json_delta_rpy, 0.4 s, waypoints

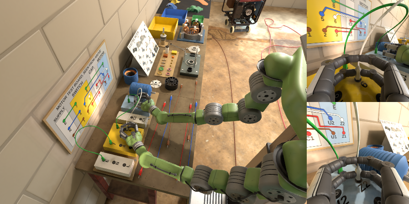R 725 -332 102, 82 -58 -2, -58 -82 -2, 0, tips 19 -8 130, 18 4 131, -18 12 131, -18 -11 130. L 724 -87 105, 71 -70 1, -70 -71 0, 0, tips 20 6 130, 18 -4 130, -18 -11 129, -18 13 129. Base. Camera 400 466 1042, 17 -63 -76, -97 -24 -1

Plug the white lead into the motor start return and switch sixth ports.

{"right": {"position": {"x": -4.9, "y": 1.3, "z": -24.4}, "rotation": {"roll": 0.0, "pitch": 0.6, "yaw": 0.1}, "thumb": {"thumb_x": -0.6, "thumb_y": 23.4, "thumb_z": -20.3}, "index": {"index_x": 0.0, "index_y": -35.0, "index_z": -37.6}, "middle": {"middle_x": 0.0, "middle_y": -35.0, "middle_z": -32.5}, "ring": {"ring_x": 0.0, "ring_y": 35.1, "ring_z": -32.5}}, "left": {"position": {"x": -4.4, "y": 2.2, "z": -23.6}, "rotation": {"roll": 0.2, "pitch": 0.5, "yaw": 0.0}, "thumb": {"thumb_x": -0.9, "thumb_y": -23.3, "thumb_z": -20.5}, "index": {"index_x": 0.0, "index_y": 33.1, "index_z": -33.3}, "middle": {"middle_x": 0.0, "middle_y": 33.8, "middle_z": -30.4}, "ring": {"ring_x": 0.0, "ring_y": -34.2, "ring_z": -31.0}}, "base": {"forward": 0.0, "left": 0.2, "turn_left": 0.0}}
